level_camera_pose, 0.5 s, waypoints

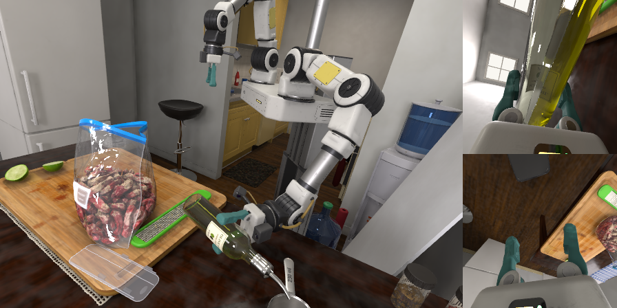R -62 105 897, 0 100 0, 23 0 -97, 72. L 20 336 378, -84 -1 -55, -2 100 2, 60. Camera 432, 5 39 92, 99 -12 0
R485526474500600500523500403072 L505584344416499445498600502060

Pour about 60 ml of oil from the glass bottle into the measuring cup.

L509570340417493444473592529051
